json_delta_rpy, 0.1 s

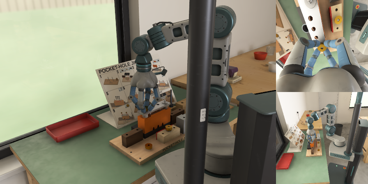R 397 137 141, 0 0 -100, -82 57 0, 23, tips 0 -21 157, 21 0 157, 0 21 157, -21 0 158. Base. Camera -545 454 609, 89 -27 -37, -31 -95 -4

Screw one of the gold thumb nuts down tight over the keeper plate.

{"arm": {"position": {"x": -0.4, "y": -0.9, "z": -0.3}, "rotation": {"roll": 0.0, "pitch": -0.1, "yaw": -13.2}, "grip": 0.05}}
